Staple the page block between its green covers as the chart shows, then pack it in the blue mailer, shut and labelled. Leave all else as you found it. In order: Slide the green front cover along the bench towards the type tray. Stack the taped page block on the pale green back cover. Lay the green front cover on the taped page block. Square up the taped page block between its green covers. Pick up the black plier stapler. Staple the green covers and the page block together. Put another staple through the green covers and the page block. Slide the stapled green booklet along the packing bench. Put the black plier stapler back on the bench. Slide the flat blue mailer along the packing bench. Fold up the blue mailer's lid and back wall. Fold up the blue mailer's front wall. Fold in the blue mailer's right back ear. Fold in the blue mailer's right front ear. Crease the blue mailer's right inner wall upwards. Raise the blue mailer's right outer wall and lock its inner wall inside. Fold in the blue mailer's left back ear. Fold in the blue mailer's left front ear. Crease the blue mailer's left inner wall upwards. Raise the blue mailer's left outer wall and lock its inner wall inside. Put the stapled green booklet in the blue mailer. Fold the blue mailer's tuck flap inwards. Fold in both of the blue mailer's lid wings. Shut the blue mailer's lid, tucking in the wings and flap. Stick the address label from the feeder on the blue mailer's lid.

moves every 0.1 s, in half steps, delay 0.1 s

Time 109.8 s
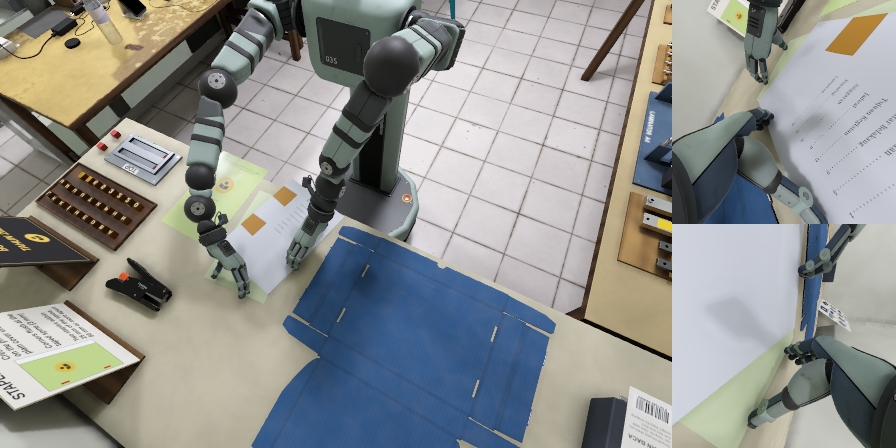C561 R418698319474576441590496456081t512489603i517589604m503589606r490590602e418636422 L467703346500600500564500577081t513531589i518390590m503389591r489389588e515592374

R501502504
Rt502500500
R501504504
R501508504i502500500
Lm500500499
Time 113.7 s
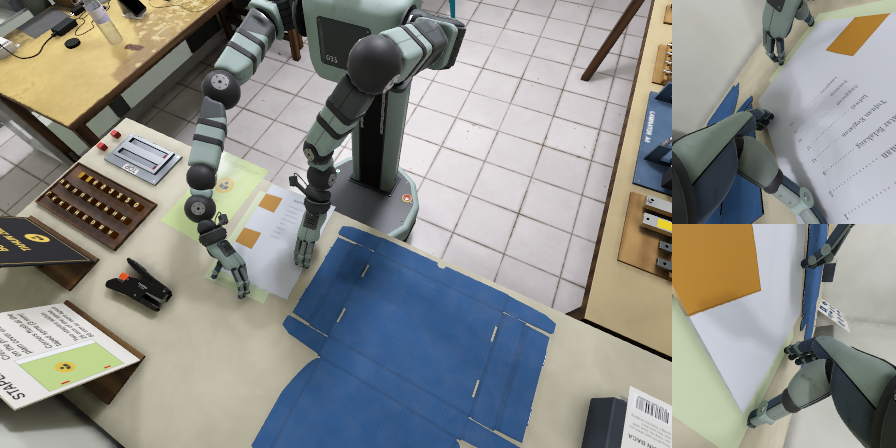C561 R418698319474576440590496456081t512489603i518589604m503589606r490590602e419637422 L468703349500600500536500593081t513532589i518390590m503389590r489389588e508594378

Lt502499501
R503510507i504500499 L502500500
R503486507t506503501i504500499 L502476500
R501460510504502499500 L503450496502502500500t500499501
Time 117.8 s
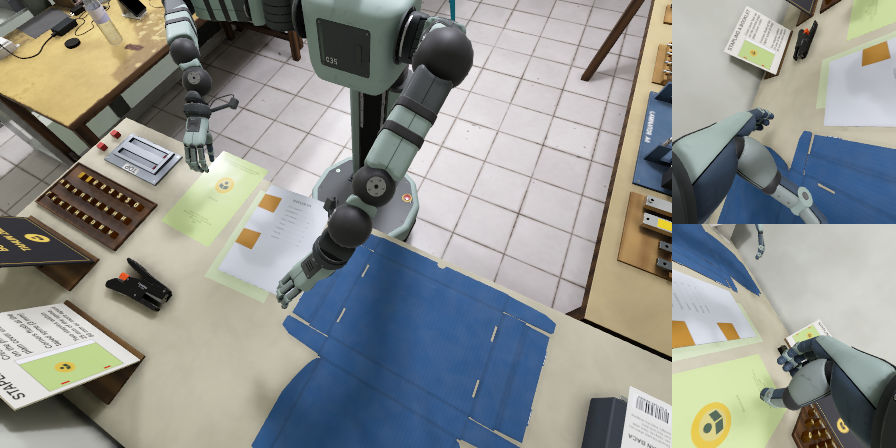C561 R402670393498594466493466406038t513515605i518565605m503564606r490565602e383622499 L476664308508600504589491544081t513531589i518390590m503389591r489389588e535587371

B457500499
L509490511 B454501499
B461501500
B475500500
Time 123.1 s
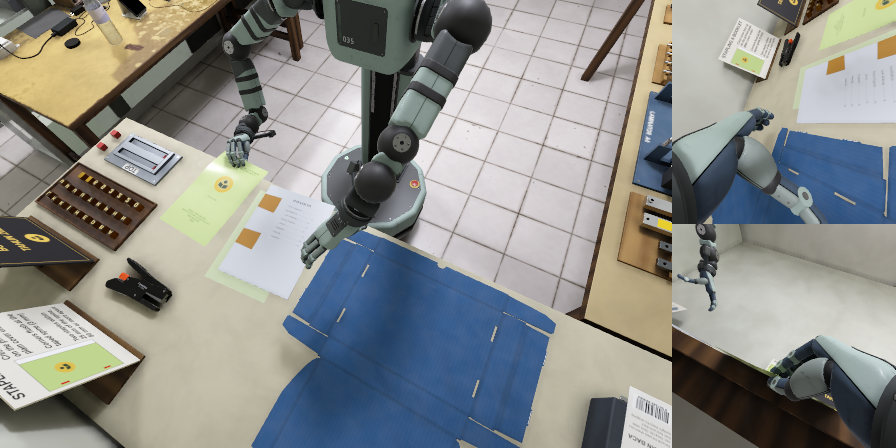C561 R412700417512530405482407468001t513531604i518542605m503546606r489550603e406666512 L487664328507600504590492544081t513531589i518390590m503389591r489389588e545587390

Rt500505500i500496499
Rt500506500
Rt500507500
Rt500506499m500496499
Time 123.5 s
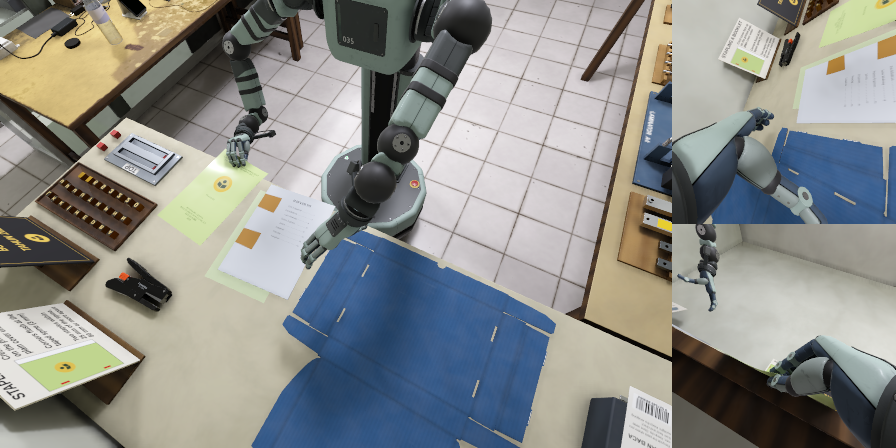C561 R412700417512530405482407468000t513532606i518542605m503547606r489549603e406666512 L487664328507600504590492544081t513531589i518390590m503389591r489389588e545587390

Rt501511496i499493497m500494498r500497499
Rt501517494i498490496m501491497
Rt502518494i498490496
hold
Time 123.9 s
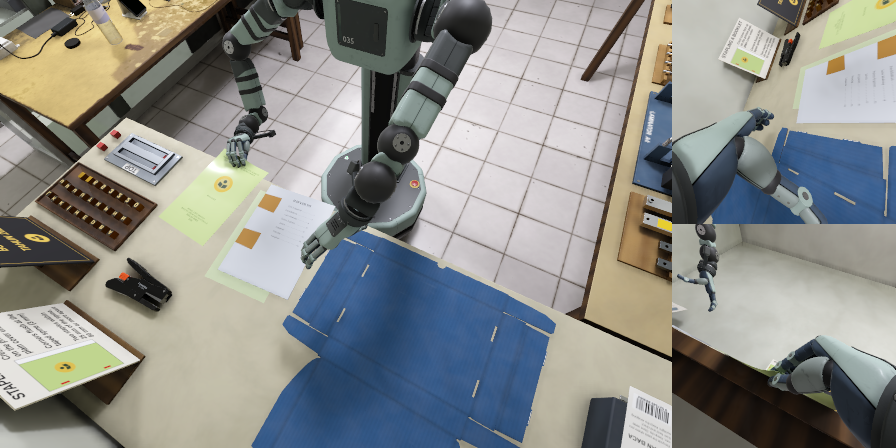C561 R412700417512530405482407468000t512533606i518542605m503545606r489549603e406666512 L487664328507600504590492544081t513531589i518390590m503389591r489389588e545587390

hold
hold
R498490498511500493500
R497478495522500489500
R497468493524500487500
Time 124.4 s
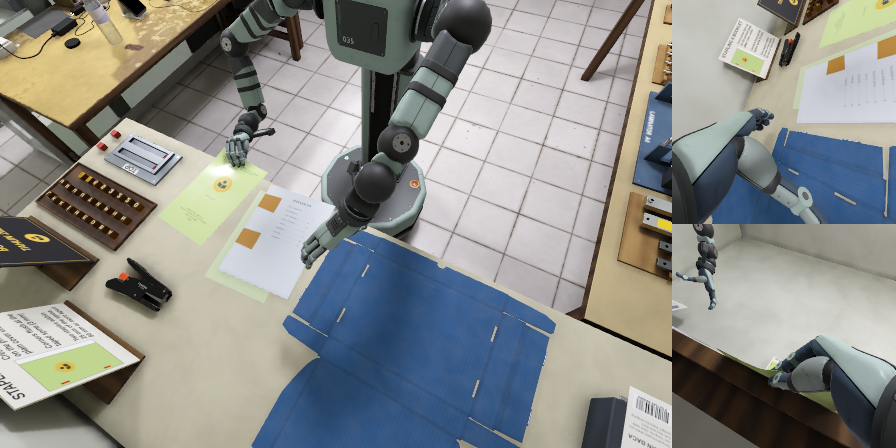C561 R412699416513535407479410463000t512533606i518542605m504544606r489547602e405664513 L487664328507600504590492544081t513531589i518390590m503389591r489389588e545587390

R499466496524500487500r500499500
R499464496524500485500 L504498503
R499464496524498485500r500499500
R497456493524498487500
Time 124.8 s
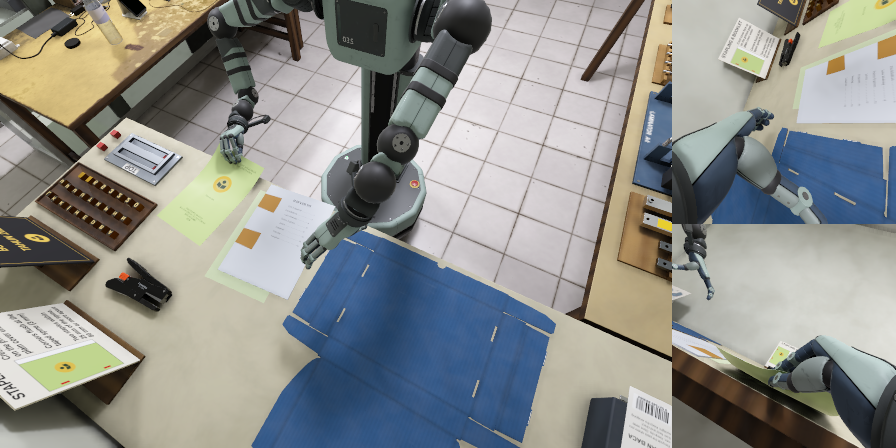C561 R411693415518549415470420448000t512533606i518542606m504543606r489546602e399651518 L487664328508600504590492544081t513531589i518390590m503389591r489389588e545587390

R495446491524500487500r500499500
R495442489524500487500
R497442490524500487500r500499500
R495442491524500487500
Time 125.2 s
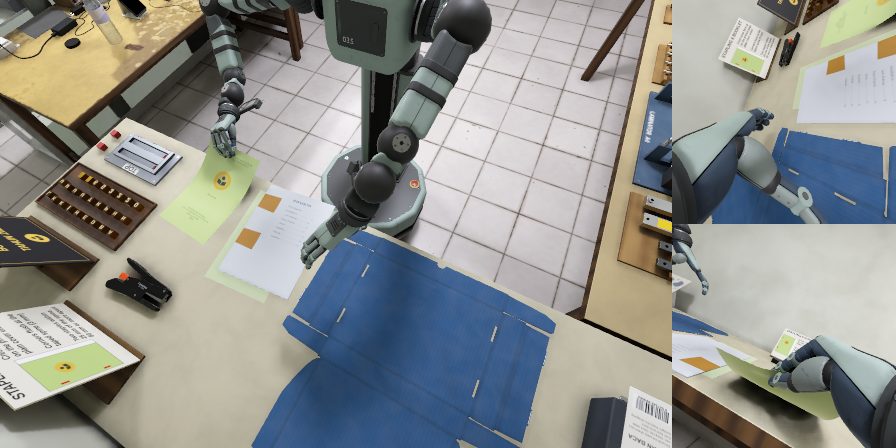C561 R410682413524562425463434434000t512533606i518542606m504543606r489545602e397639524 L487664328508600504590491544081t513531589i518390590m503389591r489389588e545587390

R495440491524500487500r500499500
R495424493520500491500
R497406495513500494500r500499500
R498400498509500495500
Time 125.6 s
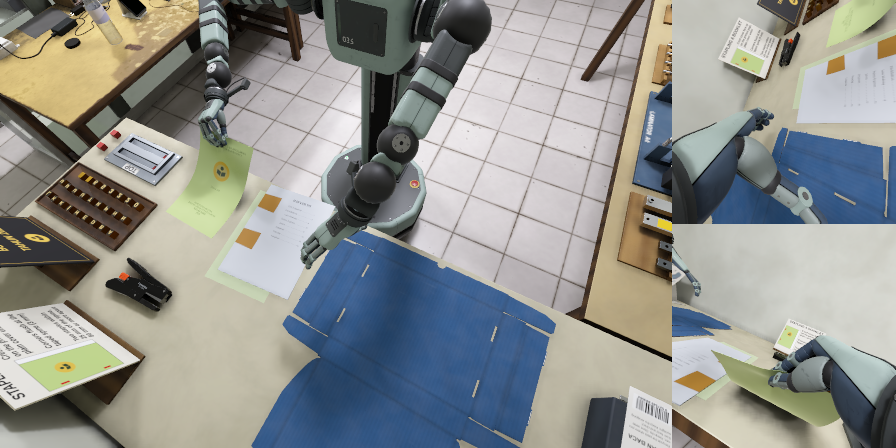C561 R409668411529570435458448426000t512533606i518542606m504543606r489544602e397630529 L487664328508600504590491544081t513531589i518390590m503389591r489389588e545587390

R499398494507500497500r500499500
R491400479
R481400463r500499500
R476400454502500500500e482492441
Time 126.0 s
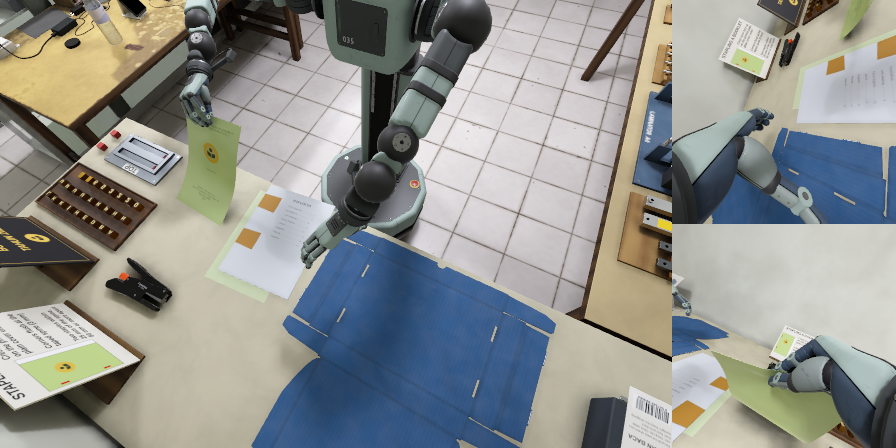C561 R407646408531572437456452424000t512533606i518542606m504543606r489543602e396624529 L487664328507600504590492544081t513531589i518390590m503389591r489389588e545587390

R476400454r500499500e481492435
R478398454
R482406453r500499499
R502438440500498502500
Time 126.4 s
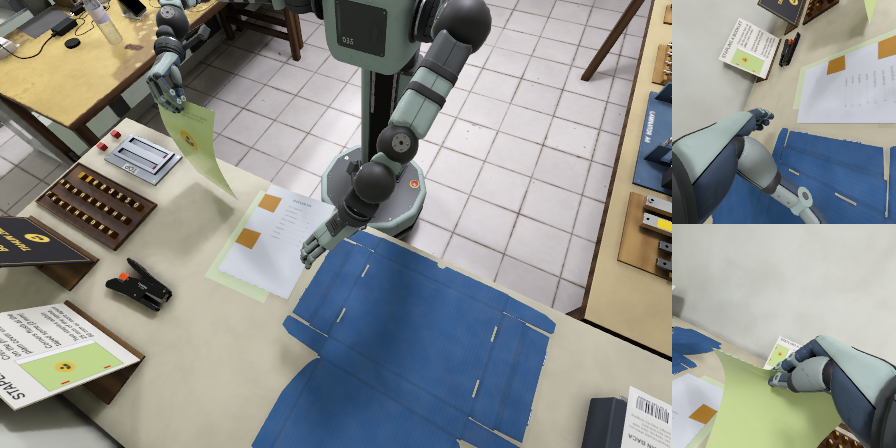C561 R402624398531572438456453423000t512533606i518542606m504543606r489542602e393622516 L487664328508600504590491544081t513531589i518390590m503389591r489389588e545587390

R525476425
R534496416500498502500
R536498416500496500500
R536496418
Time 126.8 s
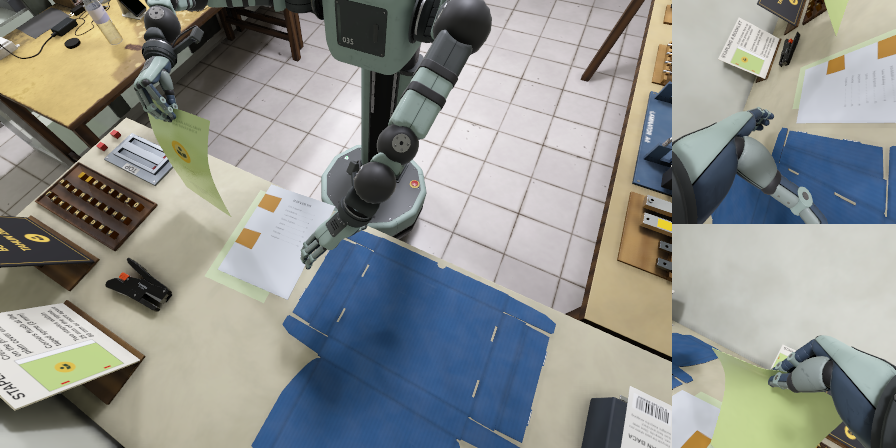C561 R406619382532572439458453422000t512533606i518542606m504543606r489541601e393618499 L487664328508600504590491544081t513531589i518390590m503389591r489389588e546587390

R536494418498498502500e520498414
R538496418498498502500e526500413
R538498418500496500500e532494414
R536496418e538490417
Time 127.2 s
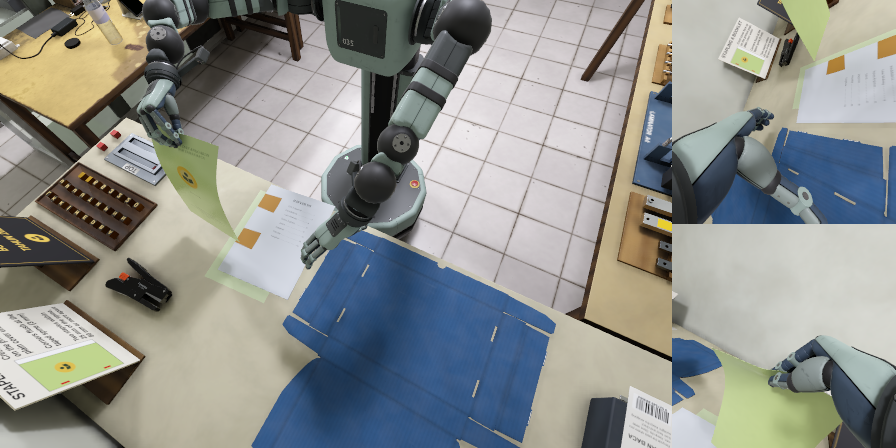C561 R413618364534572440460453421000t512534606i518542606m504543606r489541601e397617481 L487664328507600504590492544081t513531589i518390590m503389591r489389588e546588391

R536496418500498500500
R534496420500498500500
R534494420498498502500
R536496418498496502500
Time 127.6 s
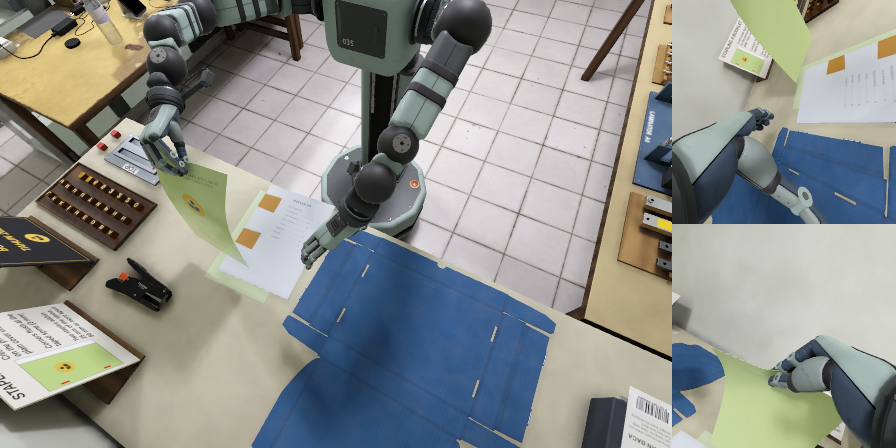C561 R421618343535572441462453420000t512534606i518542606m504543606r489541601e409612460 L487664328507600504590492544081t513531589i518390590m503389591r489389588e546587391

R535496422
R526496443500498500500
R517496462
R510496473
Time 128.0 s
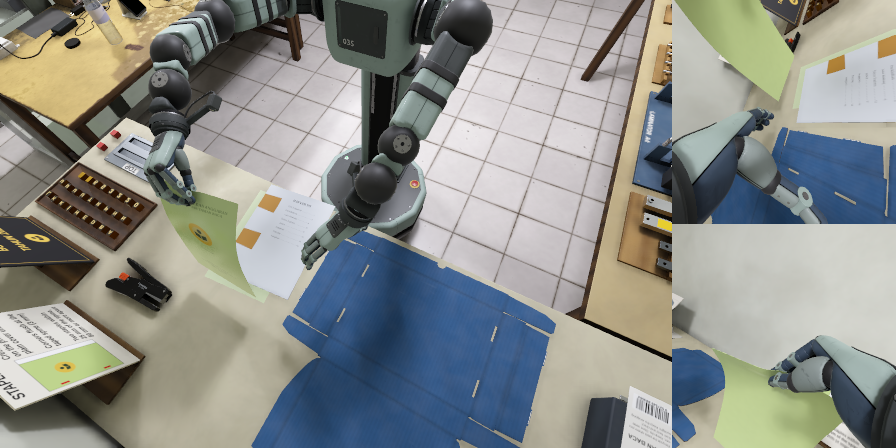C561 R427617330537573442464453419000t512534606i518542606m504543606r489541601e421609448 L487664328507600504590492544081t513531589i518390590m503389591r489389588e546587391

R510500475e564488461
R512504473500500498500e592490452
R511496481498500500500e593496457
R508490497
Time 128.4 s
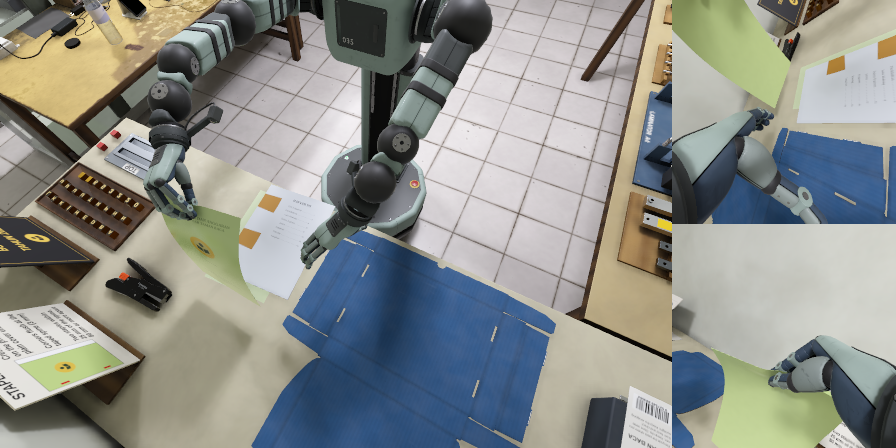C561 R429618323538572442465454419000t512534606i518542606m504543606r489541601e436606440 L487664328507600504590492544081t513531589i518390590m503389591r489389588e546587390

R501494506
hold
hold
hold
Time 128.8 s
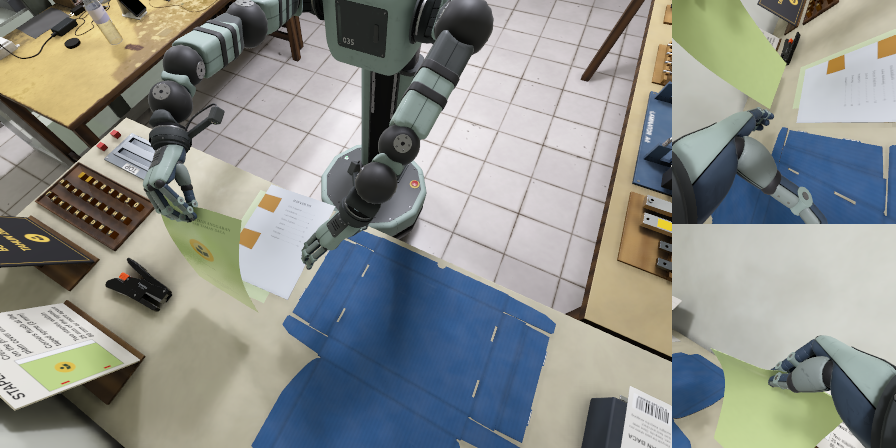C561 R429617322537572441464453419000t512534606i518542606m504543606r489541601e442606437 L487664328507600504590492544081t513531589i518390590m503389591r489389588e546587390

R503500508
hold
hold
hold
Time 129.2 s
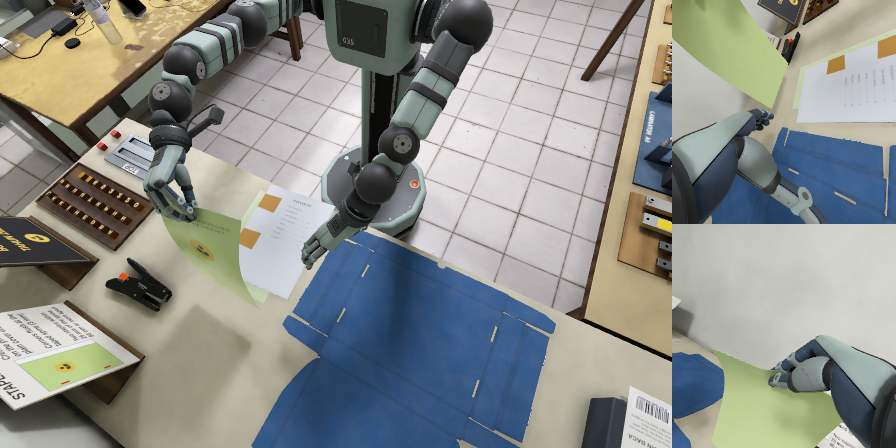C561 R430617322537572442464453419000t512534606i518542606m504543606r489541601e442606437 L487664328507600504590492544081t513531589i518390590m503389591r489389588e546587390

hold
hold
hold
R506518513
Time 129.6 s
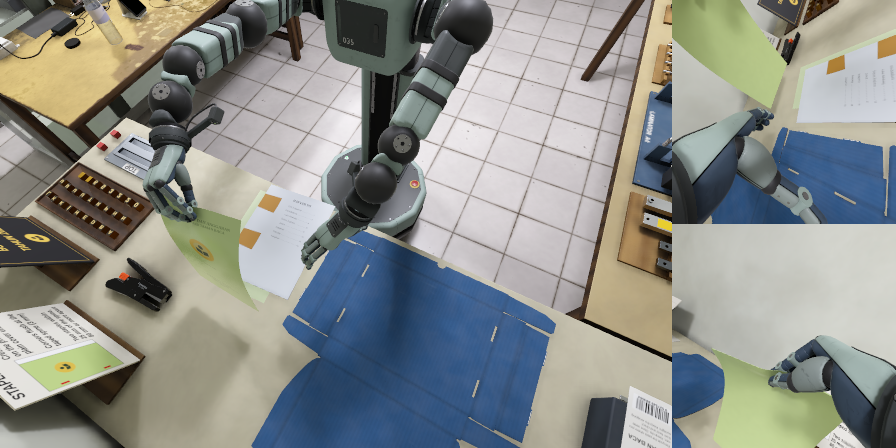C561 R429617322537572442464453419000t512534606i518542606m504543606r489541601e442606437 L487664328507600504590492544081t513531589i518390590m503389591r489389588e546587390

R507524519
R500520526
R505522525500498500500
R511532526
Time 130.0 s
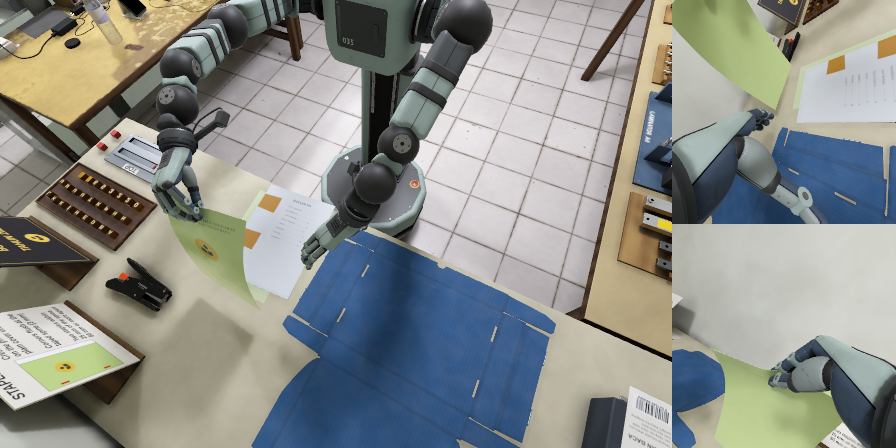C561 R430622326537572441464453419000t512533606i518542606m504543606r489541601e427611443 L487664328507600504590491544081t513531589i518390590m503389591r489389588e546587390

R514546530e454548526
R512554530e460552525
R509554523e475544519
R507552519498500500500e482542516
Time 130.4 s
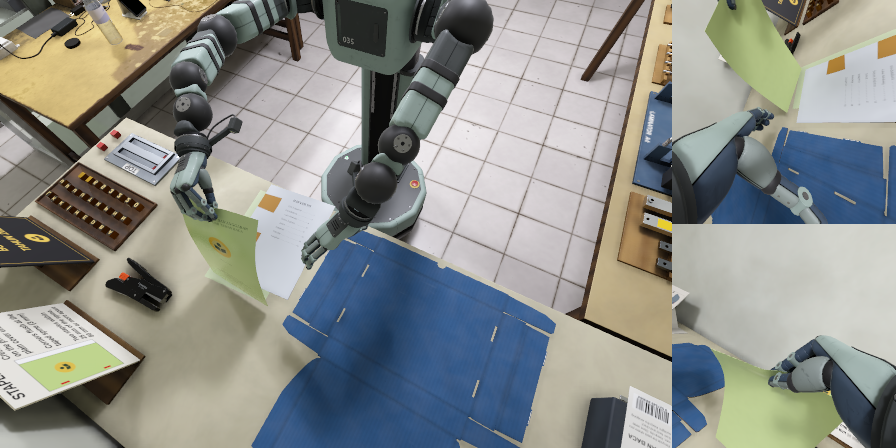C561 R432631330537572441464453419000t512533606i518542606m504543606r489541601e419619448 L487664328507600504590492544081t513531589i518390590m503389591r489389588e546587390

R508550517498498502500
R513548524498498502500
R517542537496500501500
R520540545
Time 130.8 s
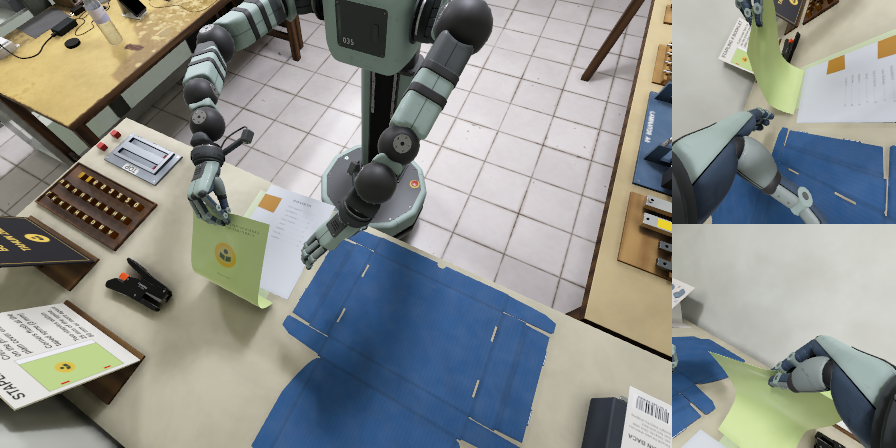C561 R434642334536571440465451420000t512533606i518542606m504543606r489541601e415627452 L487664328507600504590492544081t513531589i518390590m503389591r489389588e546587390

R519538549496500501500
R522536547
R522538547498500502500e481536534
R522542547493500503500e485544534
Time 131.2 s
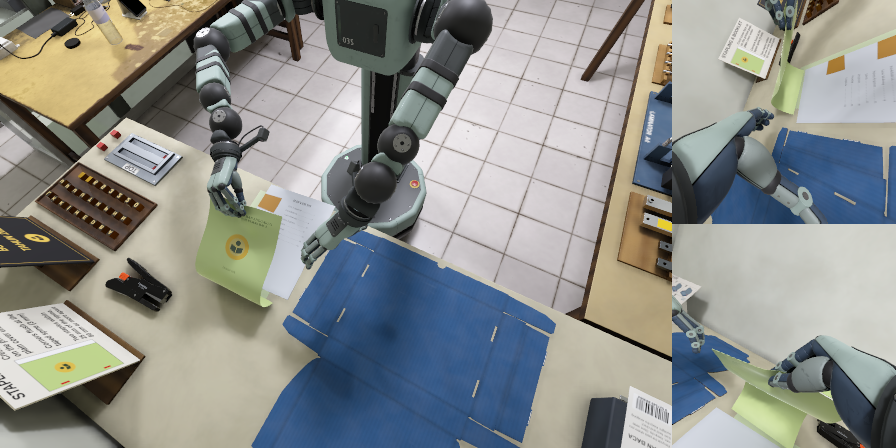C561 R439652345535570438465448422000t512533606i518542606m504543606r489541601e407636462 L487664328507600504590492544081t513531589i518390590m503389591r489389588e546587390

R523552554487498504500
R524556556485498506500
R524556556485500508500
R523554550485500506500
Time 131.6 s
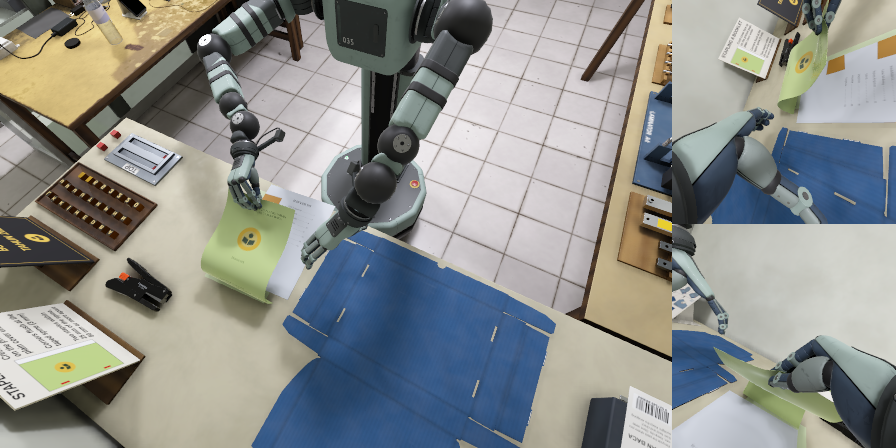C561 R443662355533566432468440427000t512533606i518542606m504543606r489541601e404643470 L487664328507600504590492544081t513531589i518390590m503389591r489389588e546587390

R519546539485500504500
R516540533487500504500e507542521
R514536530489500505500e510538518
R514538532489498505500e510536518
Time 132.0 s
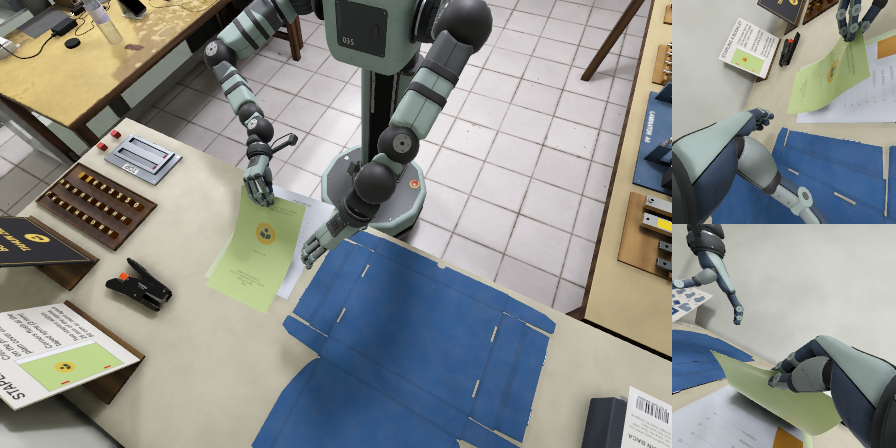C561 R446673363530560425470431434000t512533606i518542605m504543606r489542601e405654477 L487664328507600504590491544081t513531589i518390590m503389591r489389588e546587390

R516538533489498505500
R516542531487500506500
R518544531483500508500
R515546534483500508500
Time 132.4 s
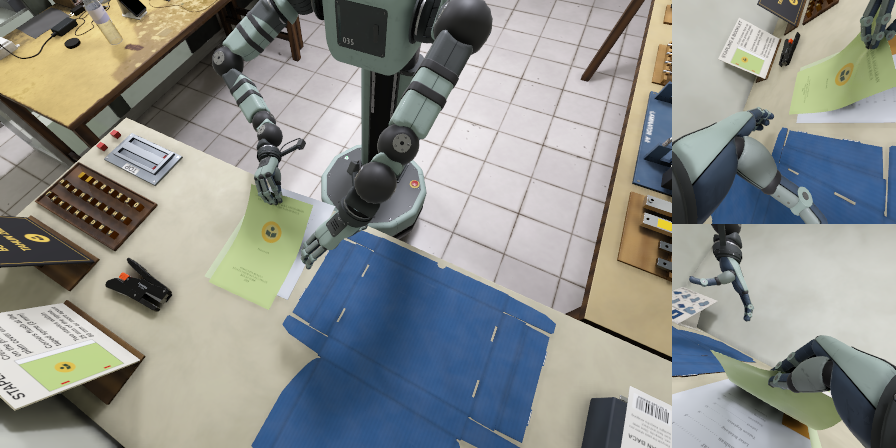C561 R449680369528554421474425439000t512533606i518542605m504543606r489542601e406659480 L487664328507600504590492544081t513531589i518390590m503389591r489389588e546587390

R515546534483500508500
R516542533481500507500
R514534528481500507500
R513530524481500507500
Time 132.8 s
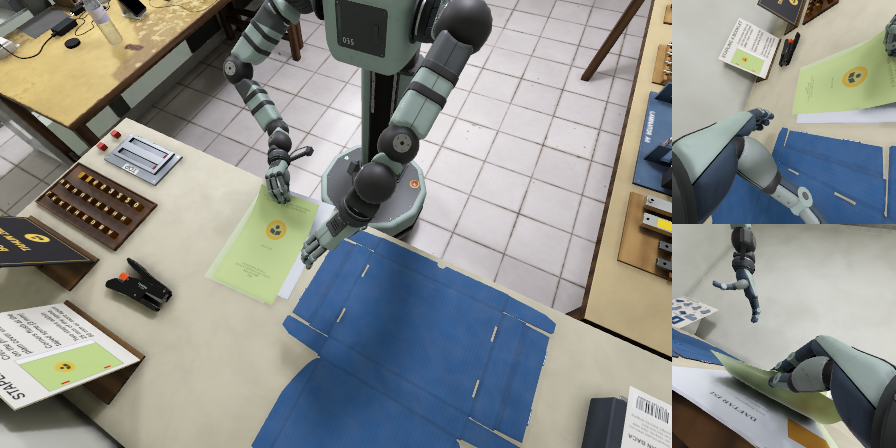C561 R452690376524543413479415452000t511533606i518542605m504543606r489542601e412669483 L487664328507600504590492544081t513531589i518390590m503389591r489389588e546587390

R511528522481500507500
R508520517485500506500
R503510508
R503502505
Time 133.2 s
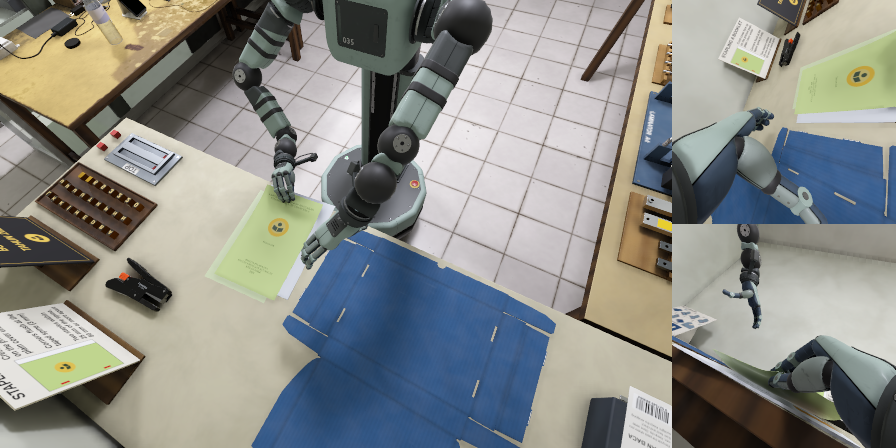C561 R454695379522536409483410460000t511533606i518542605m504543606r489542601e416674484 L487664328507600504590492544081t513531589i518390590m503389591r489389588e546587390

R502498502
hold
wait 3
R498500502
Re503504505
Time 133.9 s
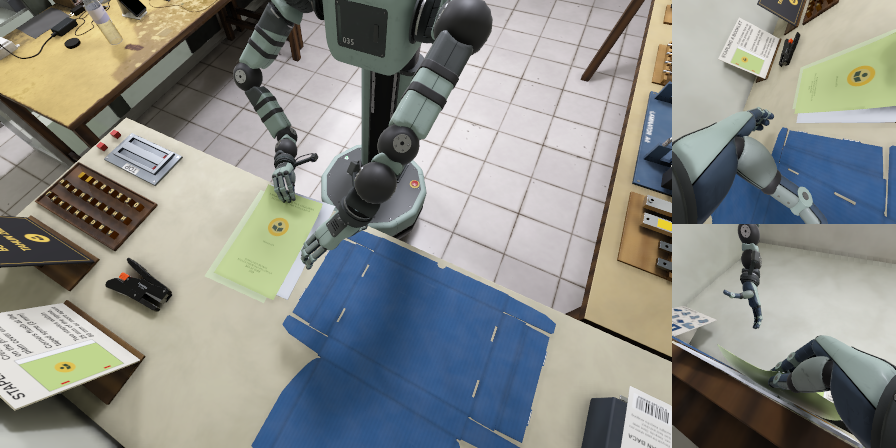C561 R453695380522536409483410460000t511533606i518542605m504543606r489542601e417674484 L487664328507600504590492544081t513531589i518390590m503389591r489389588e546587390

R500498500
hold
R502498502
hold
R505502505
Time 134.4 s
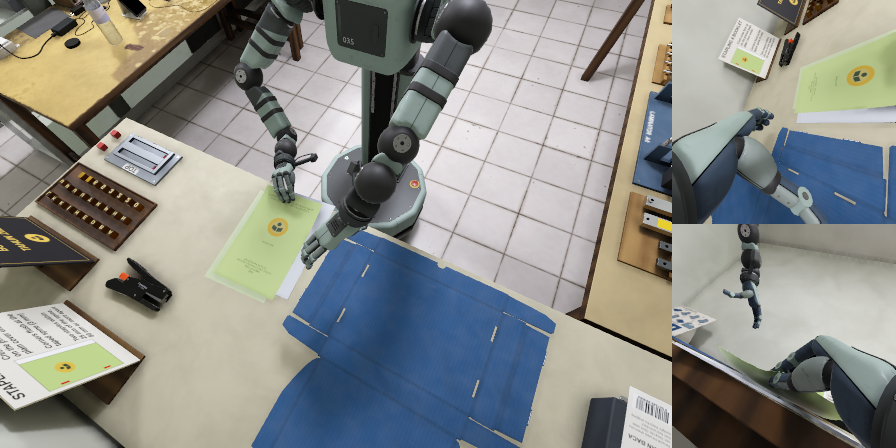C561 R453695379522536409483410460000t511533606i518542605m504543606r489542601e417675484 L487664328507600504590492544081t513531589i518390590m503389591r489389588e546587390

R507502505
R505500505
hold
hold
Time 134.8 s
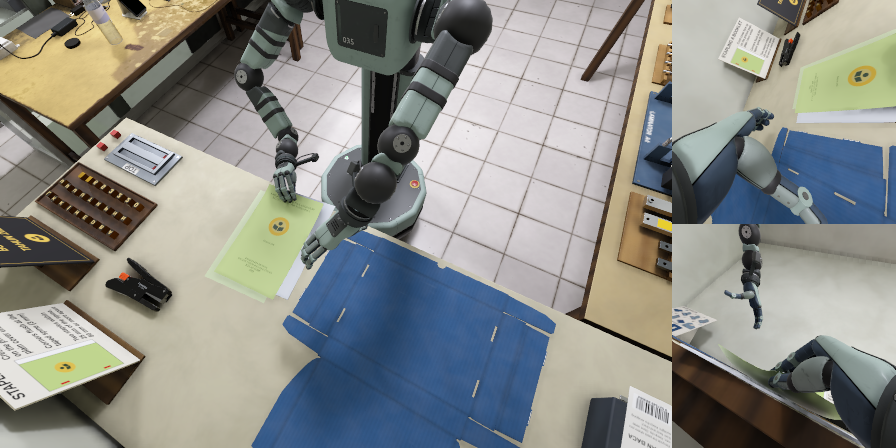C561 R454695380522536409483410460000t511533606i518542605m504543606r489542601e417675484 L487664328507600504590492544081t513531589i518390590m503389591r489389588e546587390

hold
R502496502t502514495i499492497m500497498r500502501
R502494502t502505498i500502500m500503499r500506501
R500492502t501495498i500509500m500509499r500510501
R500490502t501492499i500512501m500510500r500510500
R500490500t501491499i500512499m500509500
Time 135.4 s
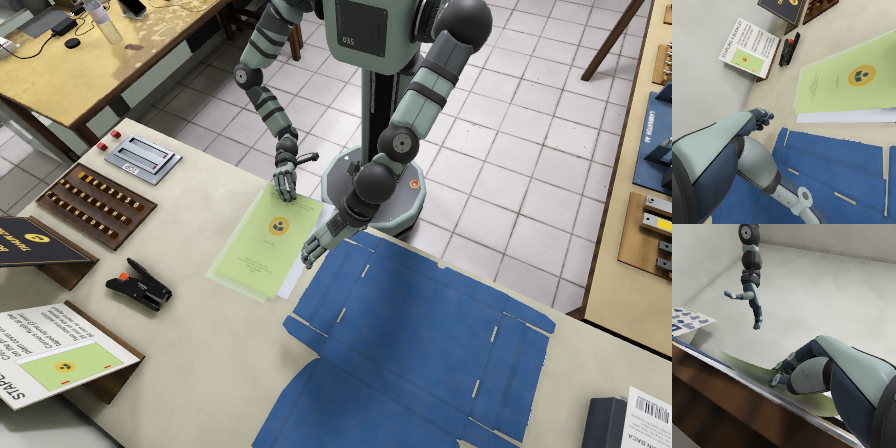C561 R454694380522536409483410460003t512532605i517546606m504548605r489549602e417674485 L487664328507600504590492544081t513531589i518390590m503389591r489389588e546587390

R503490505t500495500i500506499m500504500
R509492521
R514494540
R519496551
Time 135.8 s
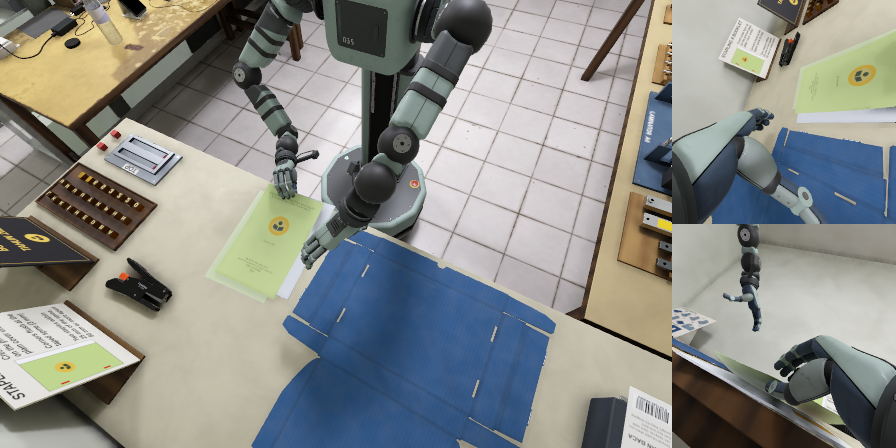C561 R455693382522536409482410460017t512525604i517554605m504554605r489554602e416674485 L487664328507600504590492544081t513531589i518390590m503389591r489389588e546587390

R517494551502500500500t500498500i500502500m500502500r500503500
R500484544513500508500t500494500i500505500m500505500r500506500
R480472540524502516500t500491500i500508500m500509500r500509500
R470466538530504518500t500491500i500509500m500509500r500509500e447440543
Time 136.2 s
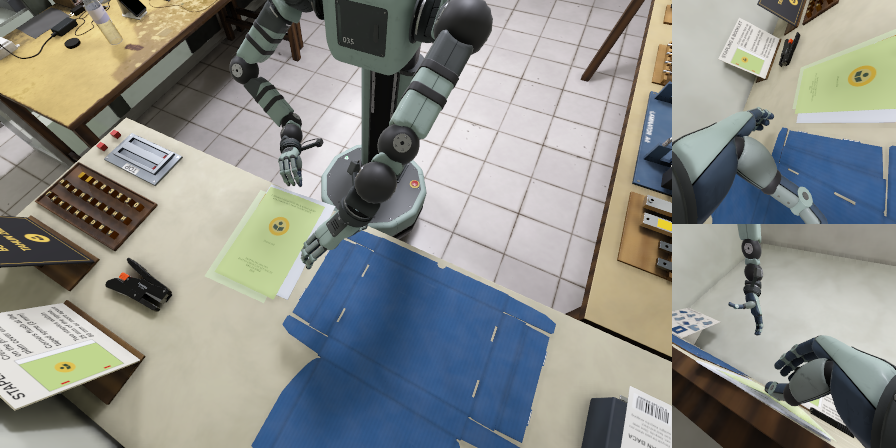C561 R457691392521540411484411456021t512523604i517556605m504556605r489556602e412672492 L487664328507600504590492544081t513531589i518390590m503389591r489389588e546587390

R472466539532504519500e451438544
R472464539532502519500e456434540
R472464539532502519500
R473466537531504521500
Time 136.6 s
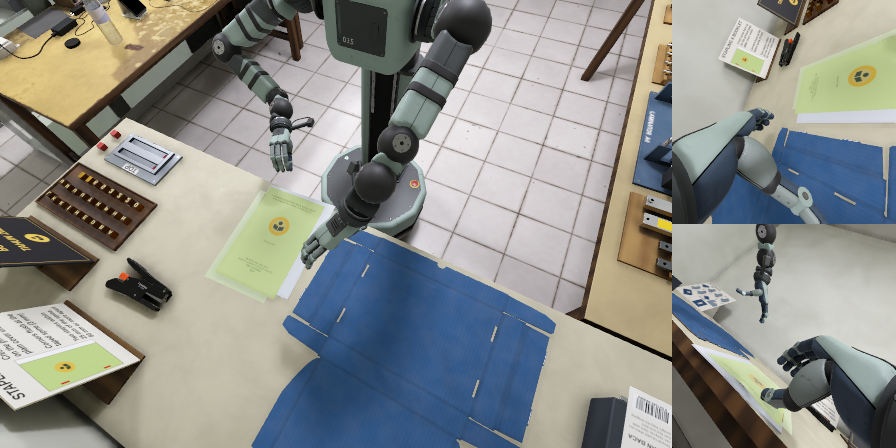C561 R451685400512562422494422437038t512514604i518565605m504565605r489565602e401658501 L487664328507600504590492544081t513531589i518390590m503389591r489389588e546587390

R471466532532502519500
R460470511531498512500
R447474488529496506500
R439480477532498502500
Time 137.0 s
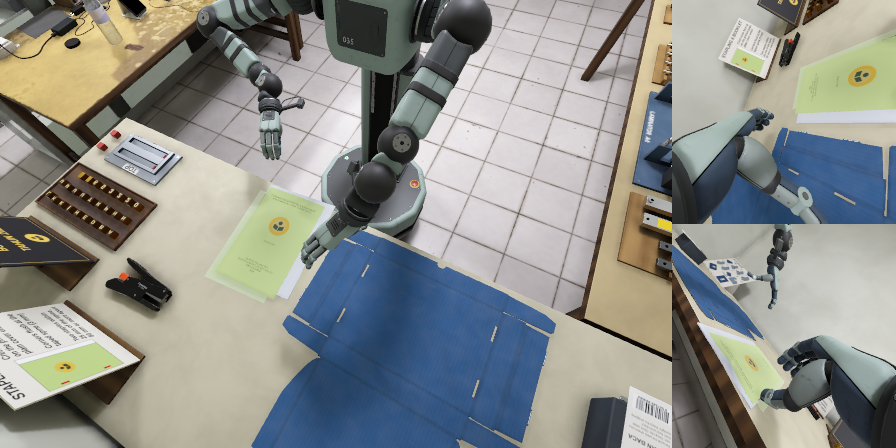C561 R443678406503579439503438421039t512514604i518565605m504565605r489565602e395642508 L487664328507600504590492544081t513531589i518390590m503389591r489389588e546587390

R437480475534496503500
R439480475534496503500
R441480477534496503500
R441480477534496503500
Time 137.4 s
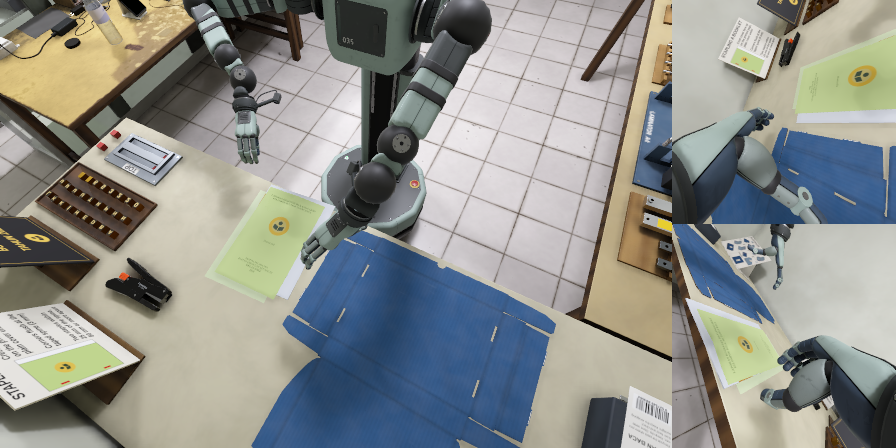C561 R430675401502591459506459409039t512514604i518565605m504565605r489565602e392628505 L487664328508600504590491544081t513531589i518390590m503389591r489389588e545587390

R441480475534496503500e504466444
R441480474534496503500e507472434
R447482478532496502500
R467488487520498501500
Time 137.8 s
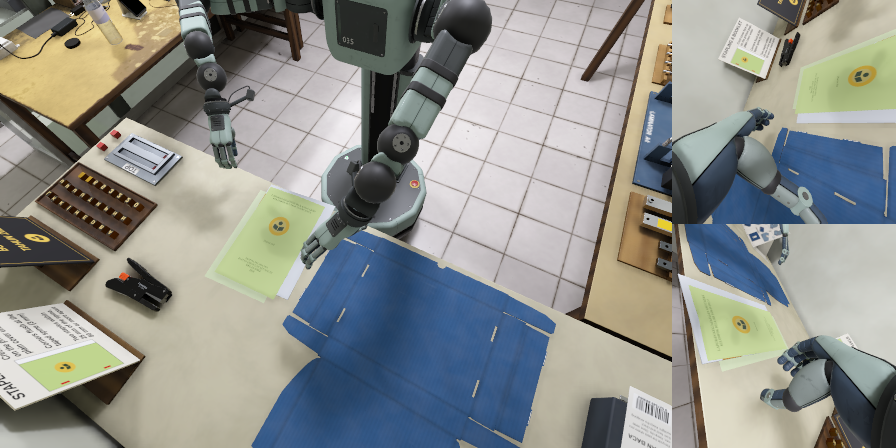C561 R415670396502599485510485402039t512514604i518565605m504565605r489565602e394619491 L487664328507600504590492544081t513531589i518390590m503389591r489389588e545586390

R492496499508500501500
hold
R502498502
hold
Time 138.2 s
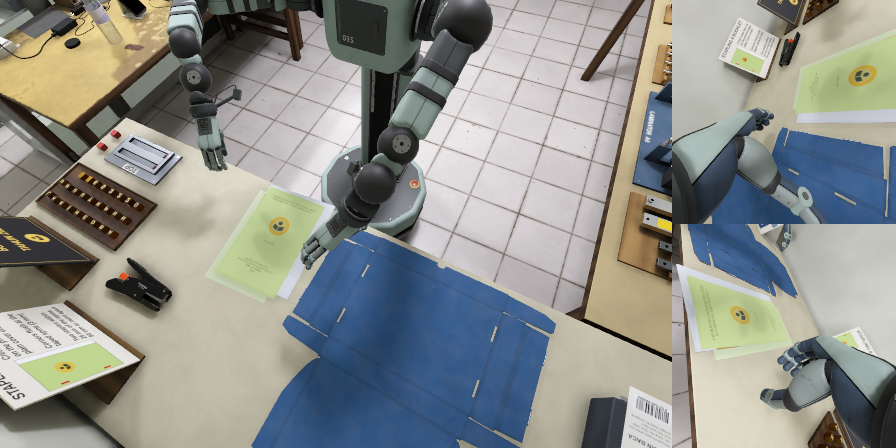C561 R413669395502600492510491401039t512514604i518565605m504565605r489565602e394618490 L487664328507600504590492544081t513531589i518390590m503389591r489389588e546586390

hold
Rt500495501i500507500m500503500
Rt500480500i500522497m500515499r500508500
Rt500466493i500535491m500529495r500523497
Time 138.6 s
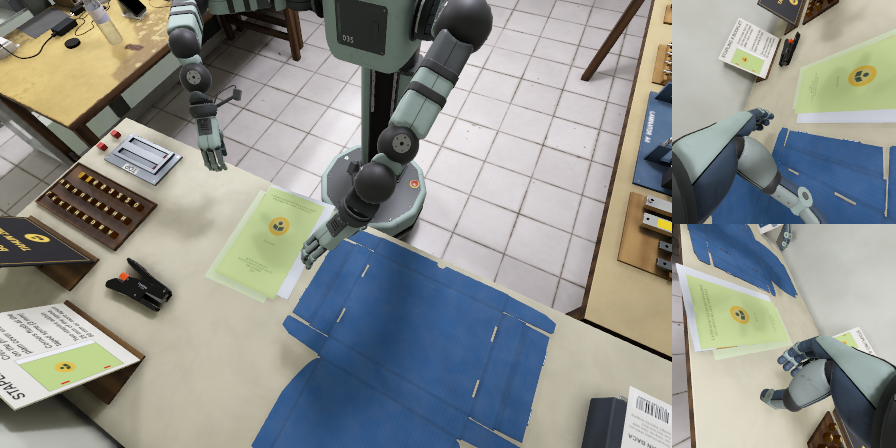C561 R412669395501600492510491401041t512513605i518567605m504566605r489565602e394618489 L487664328507600504590492544081t513531589i518390590m503389591r489389588e545586390

Rt500464486i500532488m500535490r500533492
Rt499475486i500521489m500529488r501530489
Rt500486489i500512492r501520491
Rt501494494m500509494r500513493
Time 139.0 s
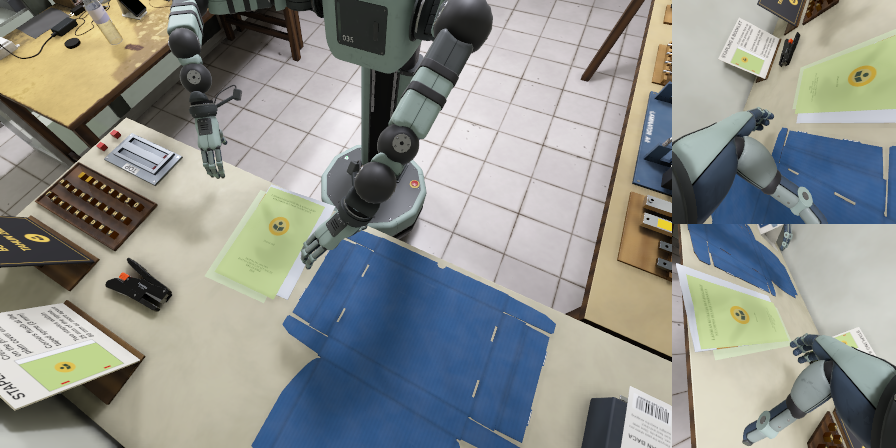C561 R413669395501600491510491401081t512473593i518605593m503605595r490601594e394618489 L487664328507600504590492544081t513531589i518390590m503389591r489389588e545586390

Rm500504497r500508495
R501498508500498500500 L499500508500498500500
R488496541502490500500 L485508534500486502500
R473492575504482501500 L471518563498474502500
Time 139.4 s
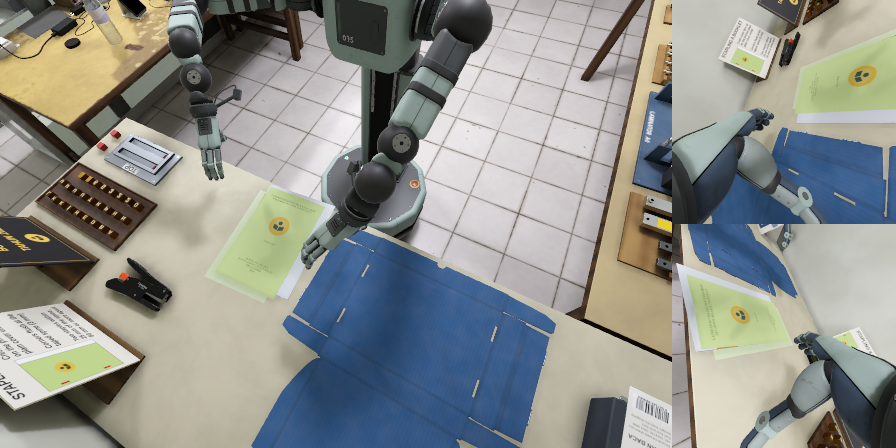C561 R413669395502600492511491401081t513469589i518610590m503611591r490611588e394618490 L487664328507600504589491544081t513531589i518390590m503389591r489389588e545586390

R466490594506478501500 L464520580496468501500
R466492596506476501500 L462520582496466501500
R467494592506476501500 L464524580498466502500
R467492588506478503500 L465526576498466502500
